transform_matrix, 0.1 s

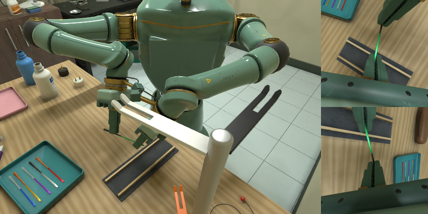R 570 -215 85, 51 -6 -86, 80 -34 50, 3. L 610 -137 74, 1 -53 -85, -89 38 -25, 3. Camera 984 -58 534, -76 -3 -65, -4 100 0
right matrix: 0.319 0.799 0.511 0.570 0.940 -0.336 -0.060 -0.215 0.124 0.499 -0.858 0.085; gripper: 0.003
left matrix: -0.460 -0.888 0.014 0.610 -0.757 0.383 -0.530 -0.137 0.465 -0.254 -0.848 0.074; gripper: 0.003

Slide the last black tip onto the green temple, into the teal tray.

right matrix: 0.319 0.798 0.510 0.569 0.940 -0.337 -0.061 -0.216 0.124 0.499 -0.858 0.085; gripper: 0.000
left matrix: -0.460 -0.888 0.013 0.610 -0.756 0.384 -0.530 -0.137 0.465 -0.254 -0.848 0.074; gripper: 0.022
